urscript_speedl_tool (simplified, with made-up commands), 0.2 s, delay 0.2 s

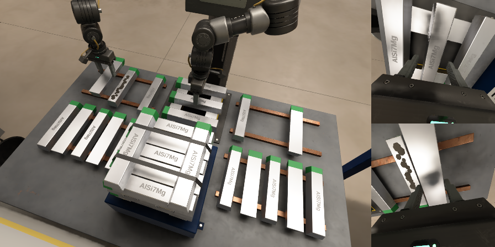R -355 689 751, 1 100 0, -95 1 30, 54. L 69 688 612, 1 100 0, -30 0 -95, 70. Base. Camera 788, 2 83 56, 100 -2 0

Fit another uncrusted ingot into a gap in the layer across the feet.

right: speedl(in_tool([0.019, -0.182, -0.022, -0.05, 0.01, -0.67]), a=5)
right: rq_move(154)
left: speedl(in_tool([0.178, -0.016, -0.004, 0.02, -0.03, 0.68]), a=5)
left: rq_move(94)
set_base([0.000, 0.000, 0.00])
